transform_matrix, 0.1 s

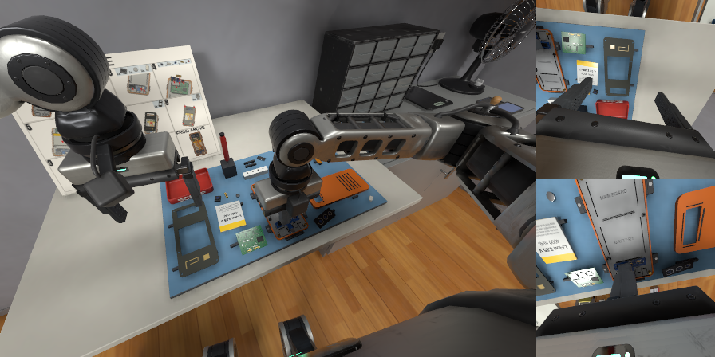R 321 -112 37, 0 0 -100, 16 -99 0, 0. L 339 106 140, 0 0 -100, 0 100 0, 110. Base. Head -15 47. Camera 117 -20 405, 65 -17 -74, -26 -97 0
right matrix: 0.988 0.156 0.000 0.321 0.156 -0.988 -0.003 -0.112 -0.001 0.003 -1.000 0.037; gripper: 0.000
left matrix: -1.000 -0.001 0.000 0.339 -0.001 1.000 -0.001 0.106 0.000 -0.001 -1.000 0.140; gripper: 0.110
base: 0.000 0.000 0.000
head: -0.259 0.828

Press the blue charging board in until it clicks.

right matrix: 0.988 0.156 0.000 0.321 0.156 -0.988 -0.003 -0.120 -0.001 0.003 -1.000 0.031
left matrix: -1.000 -0.001 0.000 0.339 -0.001 1.000 -0.001 0.105 0.000 -0.001 -1.000 0.140
head: -0.262 0.828
